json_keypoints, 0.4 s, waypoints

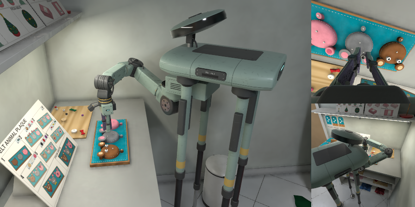R 472 243 93, 0 -1 -100, -81 59 0, 13. Base. Camera -307 1060 752, 47 -77 -43, -85 -52 1
{"arm": {"points": [472.4, 243.8, 213.0, 485.7, 233.2, 93.0, 458.7, 252.9, 93.0]}, "base": [0.0, 0.0, 0.000]}

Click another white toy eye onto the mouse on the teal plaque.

{"arm": {"points": [471.9, 244.2, 206.3, 482.2, 235.8, 86.3, 460.9, 251.4, 86.3]}, "base": [-0.3, 0.0, 0.000]}
